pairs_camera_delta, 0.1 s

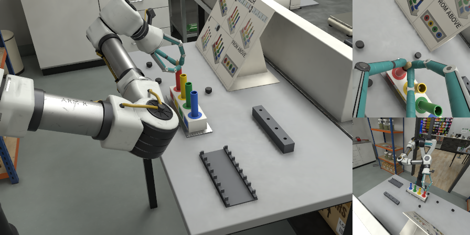R 8 -167 1212, 52 33 79, 70 37 -61, 7, tips 0 -17 200, 5 2 200, -6 2 200. Base. Camera 679, -6 -83 -56

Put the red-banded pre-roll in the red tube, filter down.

position x=+0 y=+0 z=+0 rotation rx=+0.0 ry=+0.0 rz=+0.0 grip=+3 thumb thumb_x=+0 thumb_y=-3 thumb_z=-1 index index_x=+1 index_y=+4 index_z=-1 middle middle_x=+1 middle_y=+2 middle_z=+0
